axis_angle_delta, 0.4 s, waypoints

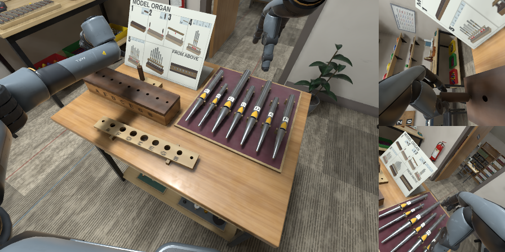R 559 -105 323, 0 0 -100, 100 0 0, 96, tips 17 -13 122, 29 106 124, 6 107 125, -18 107 121. L 729 502 154, -10 63 -77, -94 -30 -13, 8, tips 17 -30 123, 25 -63 124, 6 -45 65, -13 -42 59. Base. Head 8 52. Camera 125 11 559, 61 9 -79, 14 -99 0

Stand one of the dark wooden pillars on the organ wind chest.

right position: 0.0 0.0 0.0
left position: 0.0 0.0 -0.7; rotation: -0.41 0.79 -0.47 0.8; gripper: 0.0; thumb: 0.1 -0.5 -0.1; index: -0.1 0.5 -0.2; middle: 0.0 0.0 0.0; ring: 0.0 0.0 0.0
